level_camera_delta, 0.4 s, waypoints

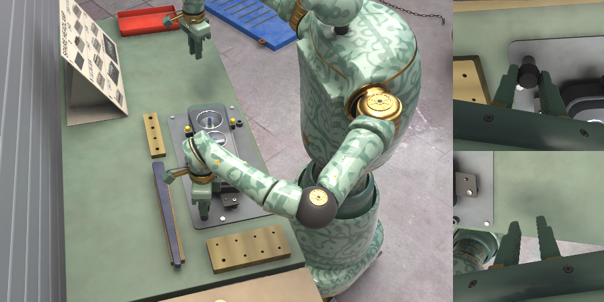R -95 910 1313, 0 100 0, -59 0 81, 22. L -55 1023 789, 0 100 0, 4 0 100, 29. Base. Camera 1083, 0 72 69, 100 0 0

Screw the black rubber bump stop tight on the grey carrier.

R500500500500501500500 L500499501501596500494 B500500500
